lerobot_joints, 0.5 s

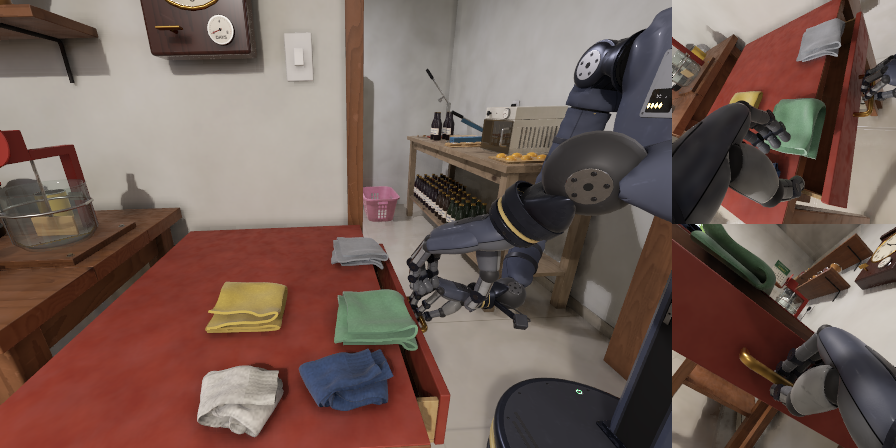R joints 8 8 -53 62 -102 -51 127, 527 -45 707, 79 2 -61, 61 2 79, 1, tips 15 37 124, 21 53 126, 4 54 124, -12 57 121, -28 53 109. L joints 50 52 -59 100 74 -50 -12, 556 180 918, 6 -7 -100, -64 76 -10, 44, tips 15 -17 124, 21 -77 125, 4 -76 125, -13 -77 122, -28 -79 109. Torso joints 734. Base. Camera 720 548 1161, -1 -94 -35, -100 2 -3
{"right_j1.pos": 7.8, "right_j2.pos": 7.8, "right_j3.pos": -53.2, "right_j4.pos": 62.3, "right_j5.pos": -102.1, "right_j6.pos": -51.4, "right_j7.pos": 126.6, "right_grip.pos": 1, "right_thumb_x.pos": 15.2, "right_thumb_y.pos": 37.5, "right_thumb_z.pos": 124.1, "right_index_x.pos": 21.3, "right_index_y.pos": 53.0, "right_index_z.pos": 126.3, "right_middle_x.pos": 4.2, "right_middle_y.pos": 53.9, "right_middle_z.pos": 124.5, "right_ring_x.pos": -12.4, "right_ring_y.pos": 56.6, "right_ring_z.pos": 120.9, "right_little_x.pos": -28.0, "right_little_y.pos": 53.0, "right_little_z.pos": 109.4, "left_j1.pos": 49.7, "left_j2.pos": 51.7, "left_j3.pos": -58.8, "left_j4.pos": 99.7, "left_j5.pos": 74.5, "left_j6.pos": -49.8, "left_j7.pos": -12.0, "left_grip.pos": 46, "left_thumb_x.pos": 15.0, "left_thumb_y.pos": -17.3, "left_thumb_z.pos": 124.3, "left_index_x.pos": 21.1, "left_index_y.pos": -76.6, "left_index_z.pos": 125.4, "left_middle_x.pos": 4.1, "left_middle_y.pos": -76.2, "left_middle_z.pos": 125.0, "left_ring_x.pos": -12.6, "left_ring_y.pos": -77.0, "left_ring_z.pos": 121.9, "left_little_x.pos": -28.0, "left_little_y.pos": -78.7, "left_little_z.pos": 109.4, "t1.pos": 734.3, "forward.pos": 0.0, "left.pos": 0.0, "turn_left.pos": 0.0}

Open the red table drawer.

{"right_j1.pos": 6.0, "right_j2.pos": 8.6, "right_j3.pos": -53.5, "right_j4.pos": 64.5, "right_j5.pos": -102.2, "right_j6.pos": -52.3, "right_j7.pos": 126.1, "right_grip.pos": 0, "right_thumb_x.pos": 19.3, "right_thumb_y.pos": 70.6, "right_thumb_z.pos": 107.4, "right_index_x.pos": 18.8, "right_index_y.pos": 31.2, "right_index_z.pos": 115.8, "right_middle_x.pos": 4.2, "right_middle_y.pos": 46.1, "right_middle_z.pos": 120.2, "right_ring_x.pos": -11.7, "right_ring_y.pos": 53.5, "right_ring_z.pos": 119.4, "right_little_x.pos": -26.9, "right_little_y.pos": 49.9, "right_little_z.pos": 108.4, "left_j1.pos": 49.7, "left_j2.pos": 51.7, "left_j3.pos": -58.8, "left_j4.pos": 99.7, "left_j5.pos": 74.5, "left_j6.pos": -49.8, "left_j7.pos": -12.0, "left_grip.pos": 46, "left_thumb_x.pos": 15.1, "left_thumb_y.pos": -17.0, "left_thumb_z.pos": 124.3, "left_index_x.pos": 21.1, "left_index_y.pos": -76.5, "left_index_z.pos": 125.6, "left_middle_x.pos": 4.1, "left_middle_y.pos": -76.6, "left_middle_z.pos": 125.0, "left_ring_x.pos": -12.7, "left_ring_y.pos": -77.7, "left_ring_z.pos": 121.8, "left_little_x.pos": -27.9, "left_little_y.pos": -78.5, "left_little_z.pos": 109.4, "t1.pos": 734.2, "forward.pos": 0.0, "left.pos": 0.0, "turn_left.pos": 0.0}
